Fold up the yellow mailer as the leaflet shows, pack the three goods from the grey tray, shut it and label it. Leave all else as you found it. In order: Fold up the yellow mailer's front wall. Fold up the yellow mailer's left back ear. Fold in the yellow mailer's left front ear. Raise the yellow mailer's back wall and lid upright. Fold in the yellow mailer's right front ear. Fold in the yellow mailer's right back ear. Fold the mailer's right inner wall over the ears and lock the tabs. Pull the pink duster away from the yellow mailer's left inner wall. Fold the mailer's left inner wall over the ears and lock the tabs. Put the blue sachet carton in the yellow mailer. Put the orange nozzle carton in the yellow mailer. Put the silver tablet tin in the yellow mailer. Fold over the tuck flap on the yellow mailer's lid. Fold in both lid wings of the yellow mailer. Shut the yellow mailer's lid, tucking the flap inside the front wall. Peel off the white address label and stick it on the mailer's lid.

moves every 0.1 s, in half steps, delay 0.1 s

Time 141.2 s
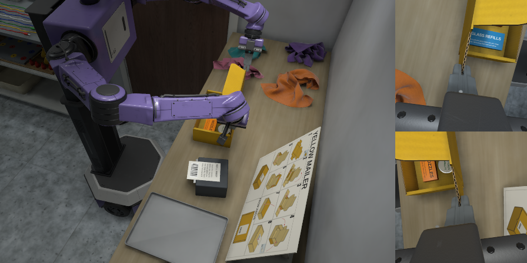C550 R533696425511588545597500476002e444637389 L552696501489588455403500524002e495648581

R490498505500522500500 L490498499500478500500
R485498508500538500500 L482498499500462500500
R480498511500548500500 L475498501500450500500
R476498516500556500500 L471498497500444500500
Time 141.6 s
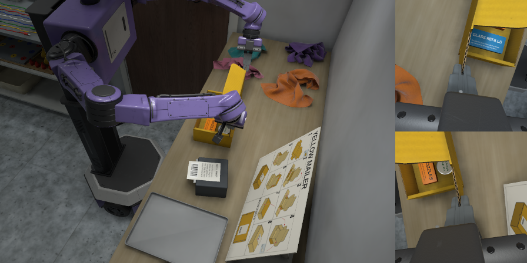C550 R532696425516588544594500465002e441635386 L551696501494588454401500514002e494647585

R476498518500560500500 L472498496500440500500e483482547
R477500520500562500500 L473500494499438502500e487484534
R481500521500562500500e470476489 L473500492499438502500
R482500524500560500500 L472500489499440502500
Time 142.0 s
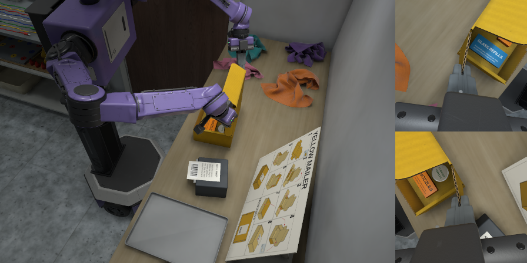C550 R528696427531588535576499435002e432631382 L546696501511588454402501478002e491644594

R484500524500560500500 L473500487500440500500
R484500524501560498500 L473500485499440497500
R484502526501560498500 L474502484499440497500
R485502529501558496500 L474504484497442497500e506476479
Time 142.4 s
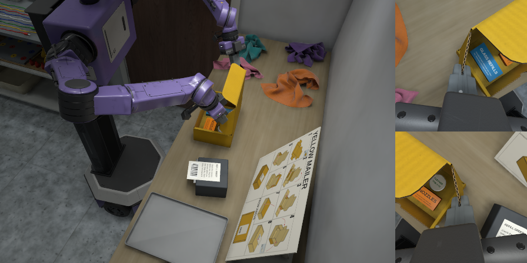C550 R525696431543588521546499411002e430625382 L542696499528588461418501443002e490639596

R485504529500558492500 L474504482495442494500e508480473
R487508529500558487500 L472506481493442489500e511484466
R484510531500558485500e530472530 L472508481491442487500e512486462
R482512530501556482500e536480532 L470510482488444484500e514488456
